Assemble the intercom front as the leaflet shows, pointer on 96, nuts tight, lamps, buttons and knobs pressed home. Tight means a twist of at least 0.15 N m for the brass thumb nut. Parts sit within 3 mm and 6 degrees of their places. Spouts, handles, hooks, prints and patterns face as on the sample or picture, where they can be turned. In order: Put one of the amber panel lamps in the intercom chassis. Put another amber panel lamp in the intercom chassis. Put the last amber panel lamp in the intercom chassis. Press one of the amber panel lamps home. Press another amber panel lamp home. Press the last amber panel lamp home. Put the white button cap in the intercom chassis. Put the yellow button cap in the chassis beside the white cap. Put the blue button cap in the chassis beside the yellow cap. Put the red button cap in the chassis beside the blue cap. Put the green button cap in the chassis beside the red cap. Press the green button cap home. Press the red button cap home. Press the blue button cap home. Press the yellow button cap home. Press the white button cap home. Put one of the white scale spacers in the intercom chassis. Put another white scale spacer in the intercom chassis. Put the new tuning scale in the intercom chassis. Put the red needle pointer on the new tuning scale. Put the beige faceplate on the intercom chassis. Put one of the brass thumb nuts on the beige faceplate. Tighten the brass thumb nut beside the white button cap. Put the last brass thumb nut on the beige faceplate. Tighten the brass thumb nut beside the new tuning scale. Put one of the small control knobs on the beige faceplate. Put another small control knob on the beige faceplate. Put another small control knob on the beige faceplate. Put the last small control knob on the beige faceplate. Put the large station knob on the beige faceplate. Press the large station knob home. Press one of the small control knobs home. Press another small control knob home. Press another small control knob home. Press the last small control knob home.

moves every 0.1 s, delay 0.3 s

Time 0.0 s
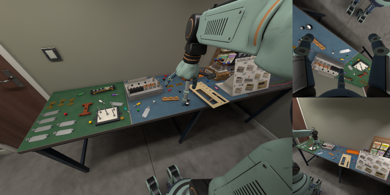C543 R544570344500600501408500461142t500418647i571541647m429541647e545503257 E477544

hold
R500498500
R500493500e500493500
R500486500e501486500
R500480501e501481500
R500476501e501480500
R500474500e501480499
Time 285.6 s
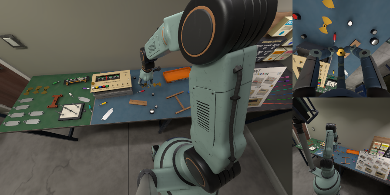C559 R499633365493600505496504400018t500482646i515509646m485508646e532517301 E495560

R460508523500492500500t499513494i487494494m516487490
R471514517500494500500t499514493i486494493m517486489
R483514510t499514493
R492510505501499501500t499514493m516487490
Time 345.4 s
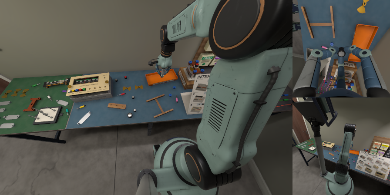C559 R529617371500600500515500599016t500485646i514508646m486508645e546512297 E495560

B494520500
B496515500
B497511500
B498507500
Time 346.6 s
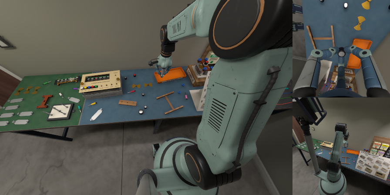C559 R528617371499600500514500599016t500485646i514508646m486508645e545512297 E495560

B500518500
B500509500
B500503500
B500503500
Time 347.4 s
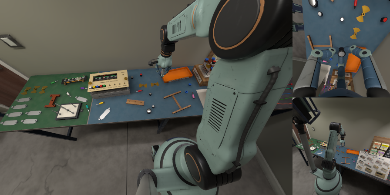C559 R528617371499600500514500599016t500485646i514508646m486508645e544512297 E495560

B502525500
B502528500
B503530500
B504532500
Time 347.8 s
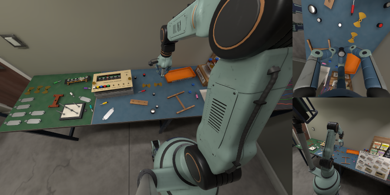C559 R529617371500600500515500599016t500485646i514508646m486508645e546512297 E495560

B504535500
B503536499
B503536499
B504537500
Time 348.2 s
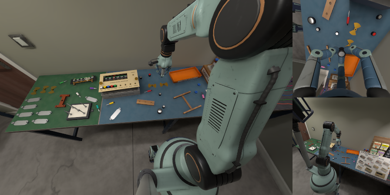C559 R529617371500600500515500599016t500485646i514508646m486508645e544512297 E495560

B504537500
Rt501512494i483490490m513492493 B504537500
B504536500
B503534500
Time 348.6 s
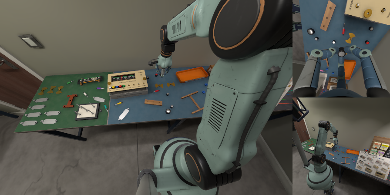C559 R529617371500600500515500599016t500485646i514508646m486508645e547512297 E495560

B503532500
B503530500
B503526500
B502523500
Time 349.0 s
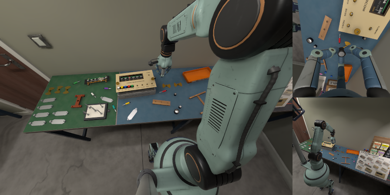C559 R529617371500600500515500599016t500485646i514508646m485508646e547512297 E495560

B502519500
B501516500
B501512500
B501507500
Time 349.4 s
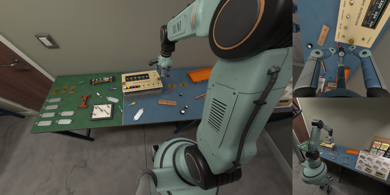C559 R529617371500600500515500599016t500485646i514508646m485508646e546512297 E495560

hold
hold
hold
hold
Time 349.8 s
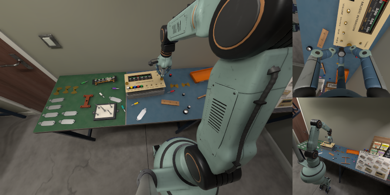C559 R529617371500600500515500599016t500485646i514508646m485508646e545512297 E495560

hold
hold
hold
R501508500
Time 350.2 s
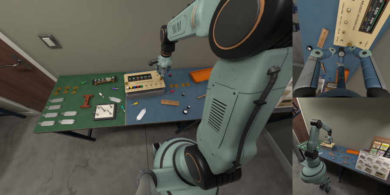C559 R529617371500600500515500599016t500485646i514508646m485508646e545512297 E495560

R502517500
R503524501
R503527501
R503523500500501500500
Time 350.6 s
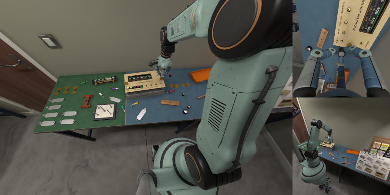C559 R529619371500600500514500599016t500485646i514508646m485508646e545512297 E495560

R502516500
R501508500
hold
hold
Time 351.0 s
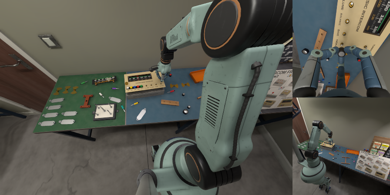C559 R530629371500600500515500599016t500485646i514508646m485508646e544516302 E495560

hold
hold
Rt501512494i484489490m514493493
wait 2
R500504500
R500509500
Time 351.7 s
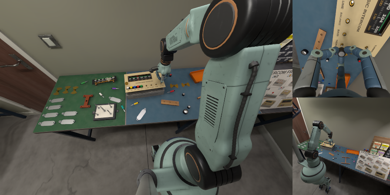C559 R530631371500600500515500599016t500485646i514508646m485508646e544516303 E495560

R501513501
R501515501
R500514500
R500511500
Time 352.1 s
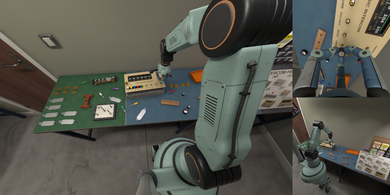C559 R530633371500600500515500599016t500485646i514508646m486509646e544517304 E495560

R500507500
R500505500
hold
hold
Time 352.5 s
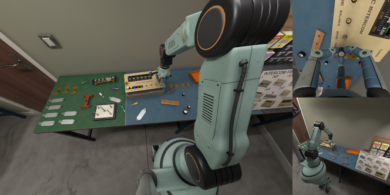C559 R530638371500600500515500599016t500485646i514508646m486509646e543519307 E495560

hold
Rt500509496i487492493m511494495
Rt500503499i495497498m504498499
Rt500499500i501500500m499500500
Rt500497500i503501500m497502500
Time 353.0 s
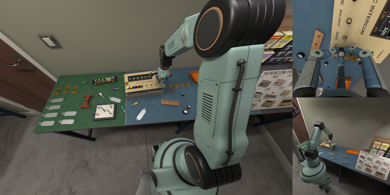C559 R530640371500600500515500599016t500485646i514508646m486509646e543520308 E495560

Rt500496500i504502500m496502500
Rm497502500
Rt500497500
Rt500497500m499501500
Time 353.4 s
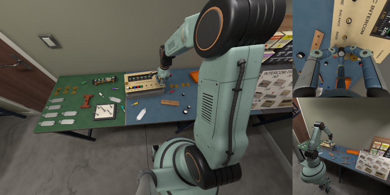C559 R530639371500600500515500599020t500483646i516509646m484509646e543520307 E495560

Ri501501500
Rt500498500m499501500
hold
R500499501m499500500
R500498501
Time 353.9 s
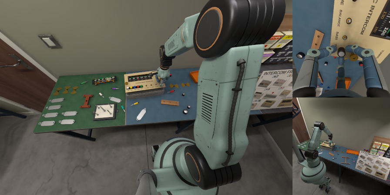C559 R530640371500600500515500599029t500477646i520511646m480512646e543520308 E495560

R501494501
R502489500
R508483499500498500500
R517480497500495500500t500496500i504502500m497502500
R530484495500492500500
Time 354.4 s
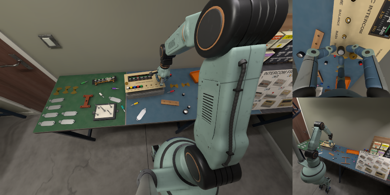C559 R531637372500600500515500599030t500477646i520511646m480512646e543519307 E495560

R541491494500490500500
R550504492500487500500
R554516491500486500500
R553528490499486499500
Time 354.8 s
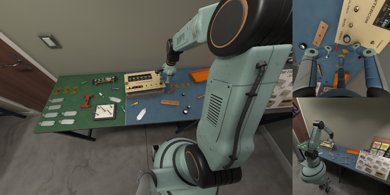C559 R541630370500600500506500600036t500473646i523513646m477513646e547515302 E495560

R551535491500487499500
R546538492500488500500
R539536493500490500500
R529531495500493499500
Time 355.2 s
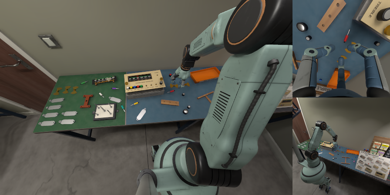C559 R564639366500600500485500599038t500473646i523513646m477513646e557516303 E495560

R519524497500495499500
R509516498
R503510499
hold
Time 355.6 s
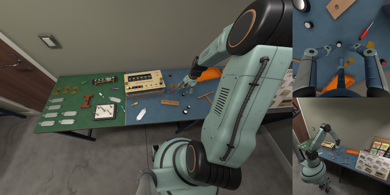C559 R579654364500600499473500596038t500473646i524513646m477513646e566523311 E495560

hold
R500500500
hold
hold
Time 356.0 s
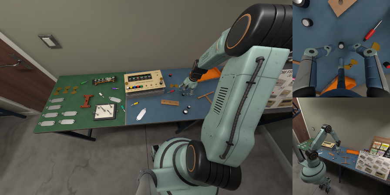C559 R581657363500600499471500596038t500473646i524513646m477513646e568526313 E495560

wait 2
R500504501t500501500i498499500m502499500
R501508501t500506498i492496497m508495497
R501514501t500502499i497499499m503498499
R501518501t500506498i492496497m508495497
R501518501t500499501i500500501m500500501
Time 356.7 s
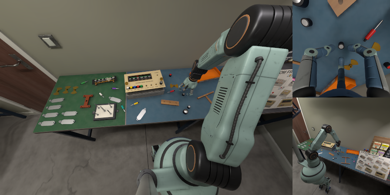C559 R581659364500600500471500596036t500474646i523513646m478513646e568526314 E495560

R501515501t500504499i494496498m506497498
R500510500t500497502i505502502m495503502
R500506500
hold
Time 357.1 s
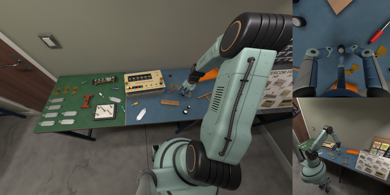C559 R581666364500600499471501596025t500478645i517510644m483509645e569531318 E495560

R500501500
Ri501501501
hold
Rt500505500i496498500m504498500
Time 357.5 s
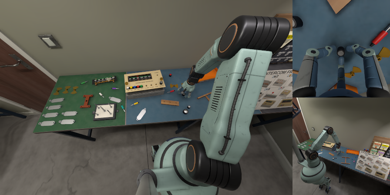C559 R581668364500600500471500596031t500476646i520511646m480512646e569533319 E495560

Ri491495500m508495500
Rt500505500i496498500m504498500
Rt500505500i496498500m504498500
Rt500505500i497498500m503498500
Rt500504498i493496497m506496497
Rt500509495i487492492m513492493
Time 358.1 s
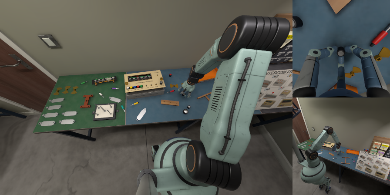C559 R581668364500600500471500596021t500480647i516509647m484509646e569533319 E495560

Rt500512493i482490489m517490489
Ri483491490
Rt500512494i484491491
Rm516492491
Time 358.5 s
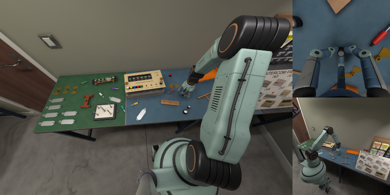C559 R581668364500600500471500596017t500483646i514508646m486508646e569533319 E495560

hold
hold
R500499500
R500497500
R499492500
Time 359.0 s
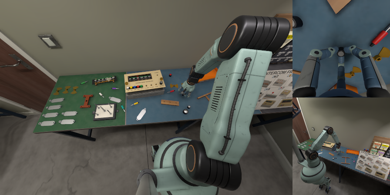C559 R581668364500600500471500596016t500483646i514508646m486508646e569533319 E495560

R497486500500501500500
R490477501500506500500
R481468502500513500500
R469460503500520500500
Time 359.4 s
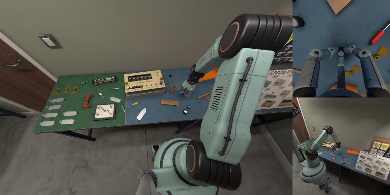C559 R581667364500600500471500596016t500483646i514508646m486508646e569531318 E495560

R459455504500525500500
R453453504500529500500
R451453505500532500500
R448458506500534500500
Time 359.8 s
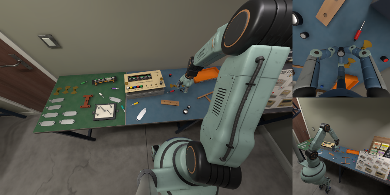C559 R570651365500600500494500600016t500483646i514508646m486508646e563523311 E495560

R446465506500535500500
R444478506500536500500
R445491506500536500500
R452502505500531501500
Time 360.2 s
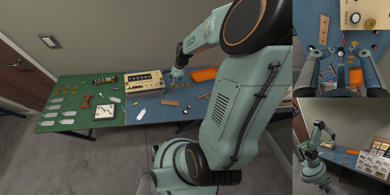C559 R548631367501600501542499591016t500483646i514508646m486508646e552514301 E495560

R462508504500524501500
R476510503500516501500
R489508501500508501500
R497504500
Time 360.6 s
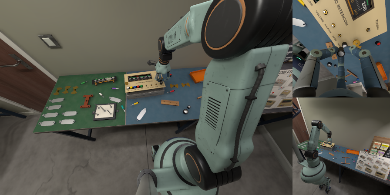C559 R526628369501600501580499560016t500483646i514508646m486508646e543514300 E495560

R499501500
R500500500500500500500
hold
hold
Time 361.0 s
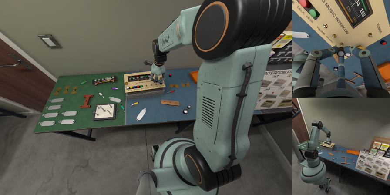C559 R521631370500600500586500551016t500483646i514508646m486508646e540517303 E495560

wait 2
R500504501
R500509501499500500500
R501513501
R501515501
R500514500
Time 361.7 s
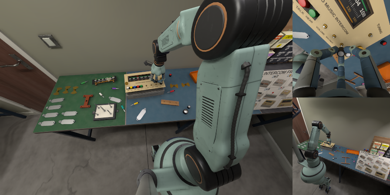C559 R521632370500600500586500551016t500483646i514508646m486508646e540517303 E495560

R500510500
R500507499
R500505500
hold
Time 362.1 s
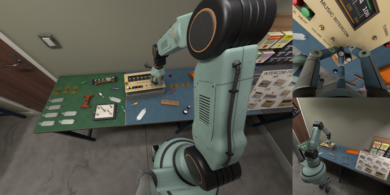C559 R521638370500600499586500551016t500483646i514508646m486508646e539520306 E495560

hold
hold
Rt500506497i491495496m508495496
Rt500499500i499500500m501500500
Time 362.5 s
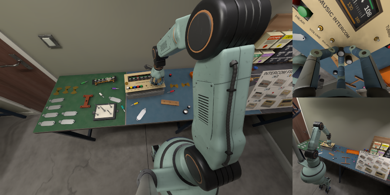C559 R521640370500600499586500551016t500483646i514508646m486508646e539521307 E495560

Rt500498500i502501500m498501500
Rt500496500i503502500m497502500
Ri503502500m497502500
Ri502501500
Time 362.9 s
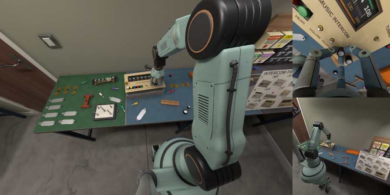C559 R521639370500600499586500551018t500482646i515508646m485508646e539521307 E495560

Rt500499500i503502500m497502500
Rt500499500
Rt500498500
hold
hold
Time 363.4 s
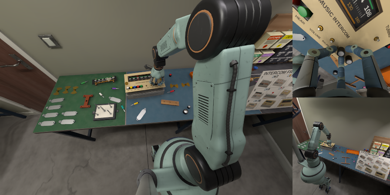C559 R521640370500600499586500551026t500478646i518510646m482510646e539521307 E495560

R500499500
R500495500
R501489500
R506484497500502500500
R514481492499505500500
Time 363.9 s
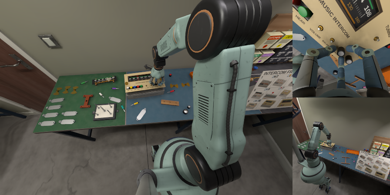C559 R521639370500600499586500551030t500477646i520511646m480511646e539520307 E495560

R526481486500509500500t500496500i504502500m496502500
R539485478500513500500
R548493472500516500500
R554503470500518500500
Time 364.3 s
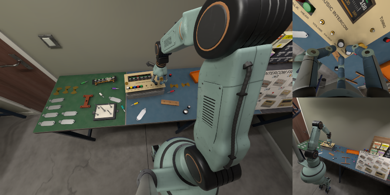C559 R526632368500600499589500546030t500476646i520512646m480511646e541517303 E495560

R555513470500519499500
R554521470500519499500
R553527470500518499500
R552530471500518499500
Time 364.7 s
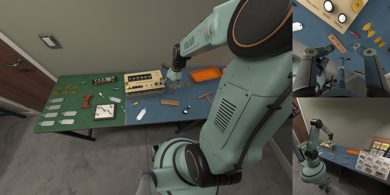C559 R544630358499600500596501526038t500473646i523513646m477513646e550510293 E495560

R549532472500517499500
R545533474500515499500
R536530480499512499500
R526525486499509499500
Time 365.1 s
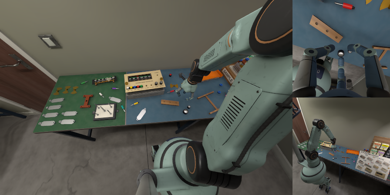C559 R571643343499600501600501495038t500473646i524513646m476513646e559509293 E495560

R516519491500505499500
R507513496
R501507499
hold
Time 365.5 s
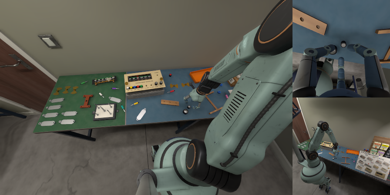C559 R585655335500600500598500478038t500473646i524513646m476513646e569514299 E495560

hold
hold
hold
hold
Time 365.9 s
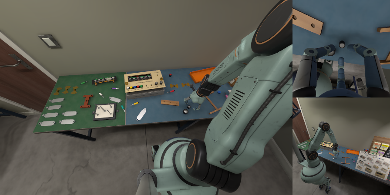C559 R586658334500600500597500477038t500473646i524513646m476513646e571516301 E495560

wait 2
R501504500i498499499m501499499
R502508501t500505499i492496498m507496498
R502514501t500501500i498499500m502499500
R501518501t500506499i493496498m507496498
R501517501t500501500i499499500m501500500
